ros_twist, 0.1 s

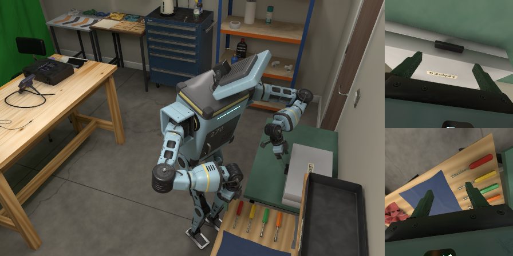R 392 -245 978, 1 0 -100, -21 98 0, 70. L 380 221 955, 41 21 -89, -46 89 0, 110. Base. Camera 959 -985 2192, -58 51 -63, 66 75 0

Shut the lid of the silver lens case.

right_twist: {linear: {x: 0.000, y: 0.000, z: 0.000}, angular: {x: 0.00, y: 0.00, z: 0.00}}
right_gripper: {position: 0.070}
left_twist: {linear: {x: 0.000, y: 0.021, z: 0.119}, angular: {x: -0.30, y: 0.54, z: 0.00}}
left_gripper: {position: 0.110}
cmd_vel: {linear: {x: 0.000, y: 0.000}, angular: {z: 0.00}}
